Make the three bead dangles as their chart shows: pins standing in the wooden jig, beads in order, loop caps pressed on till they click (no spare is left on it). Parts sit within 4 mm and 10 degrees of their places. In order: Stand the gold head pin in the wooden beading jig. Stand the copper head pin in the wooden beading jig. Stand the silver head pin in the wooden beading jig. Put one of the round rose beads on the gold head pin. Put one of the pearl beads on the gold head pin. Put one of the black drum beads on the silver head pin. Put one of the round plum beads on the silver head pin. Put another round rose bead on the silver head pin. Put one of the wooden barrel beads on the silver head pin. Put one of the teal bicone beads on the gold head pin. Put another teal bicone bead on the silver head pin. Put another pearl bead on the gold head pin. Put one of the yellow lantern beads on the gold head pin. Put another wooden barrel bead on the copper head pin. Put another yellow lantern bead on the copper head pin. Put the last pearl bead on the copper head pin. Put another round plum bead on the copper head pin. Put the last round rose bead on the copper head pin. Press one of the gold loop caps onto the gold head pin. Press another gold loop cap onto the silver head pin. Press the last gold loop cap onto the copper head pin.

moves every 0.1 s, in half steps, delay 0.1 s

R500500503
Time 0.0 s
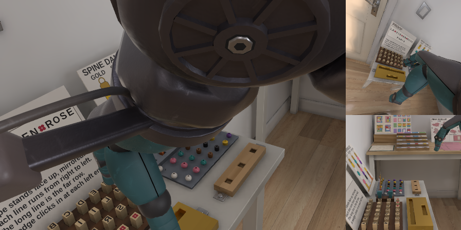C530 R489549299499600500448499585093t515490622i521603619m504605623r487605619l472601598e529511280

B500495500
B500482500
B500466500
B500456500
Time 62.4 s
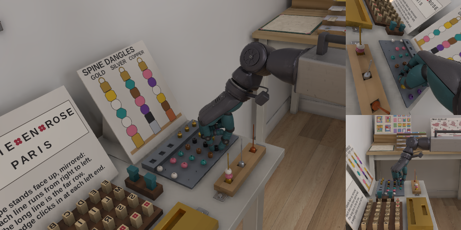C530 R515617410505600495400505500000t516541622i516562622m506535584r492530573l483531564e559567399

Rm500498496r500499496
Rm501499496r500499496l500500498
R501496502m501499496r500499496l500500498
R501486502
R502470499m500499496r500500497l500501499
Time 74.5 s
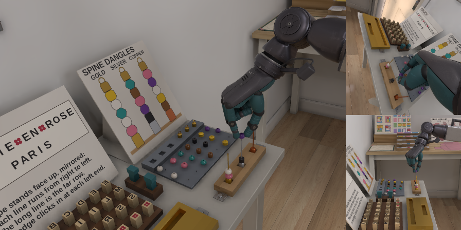C530 R527597391502600494400502493000t515539621i516562622m507533572r492528566l483531558e571551384

R503522500
R503532500
R501536502
R501538504
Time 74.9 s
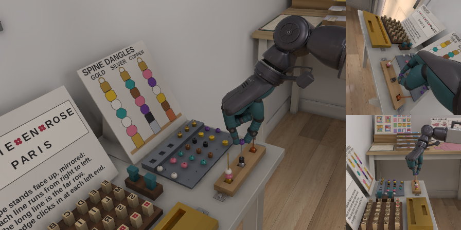C530 R527601391502600494400502493000t515539621i516562622m507533572r492528566l483531558e572554384

R501536502
R501530502
R501518502
hold
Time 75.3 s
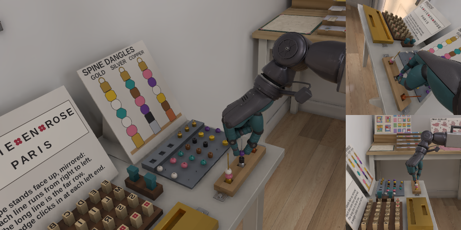C530 R527608391502600494400502493000t515539621i516562622m507533572r492528566l483531558e572560384

hold
hold
Rt501504499i500496499
R501500502t500499500i500499500r500500501
R501502502i500501500r500500501
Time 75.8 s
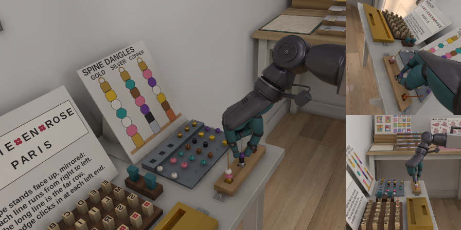C530 R527609391502600494400502493000t515539622i516562622m507533572r492528566l483531558e572561384

Rr500500499
Rt500499500i500501500r500500499
R501496502i500501500
R501490502t500495500i500505500m500500501r499500500
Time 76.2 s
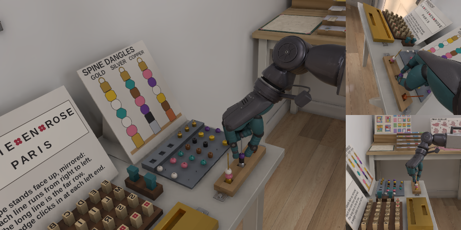C530 R527609391502600494400502493000t515537622i516563622m507533572r492528566l483531558e572561384

R501480502t500491500i499508500m500501507r499501505l500500506
R500458503t500490500i499508500m500502507r499501506l499500505
R500438503m500501505r500501504l500500507
R501432502m500500506r500501503l500501507
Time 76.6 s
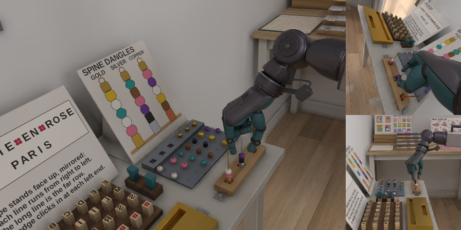C530 R527605391502600494400502493008t515529622i515570623m507533577r492529571l483531562e572557384

R501442502i500500501m500501506r500501503
R501466502i500499500m499502507r500501503l500502505
Ri500498500r500501503l500501502
Ri500498500l500501502
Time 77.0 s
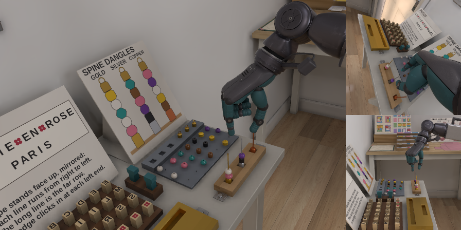C530 R527593391502600495400502493013t514526622i515571623m506535585r492531576l482532569e572548384

Rm500501501l500501502
R497500502t501501500
R475502506t501504500i500497500l500500501
R450508510t501503499i501495499
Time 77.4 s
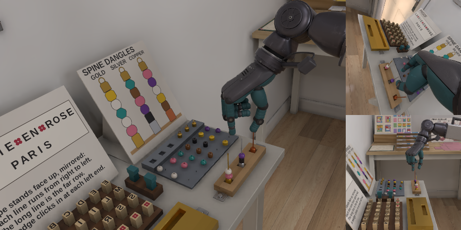C530 R527593391502600494400502493012t515526622i515570623m506536587r492531578l482532570e571548384

R430520512t501512497i502485498m500499497r500499497l501499498
R418532514500500497500t500501501i500498500m501500500r499500500l501500500
R418542514t500505499i500495499m500500499r500500499l501500500
R421550514502502499500t499496502i499506501m500501501r500501501l500501502
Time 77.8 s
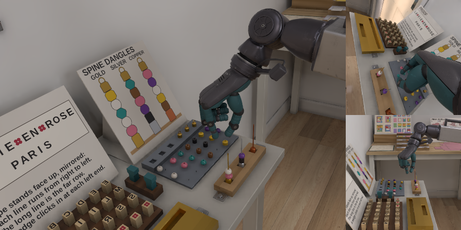C530 R511598394504600494400504493001t516533621i516561622m507536586r491531577l482532569e554552388

R428550514
R434548512502500499500m500500501
R454544509
R476538505t500499500
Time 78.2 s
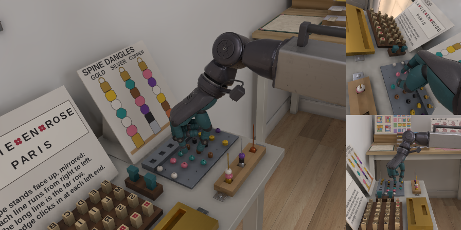C530 R497608396506600495400505493006t515530622i515566623m506537587r492532578l482532571e541560390

R493522500
R500508500
hold
hold
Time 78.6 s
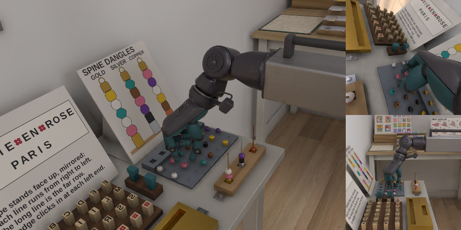C530 R495613396505600495400505493006t515530622i515566623m506536587r492532578l482532571e540563390

hold
hold
R500510503
R500522503
R501522502
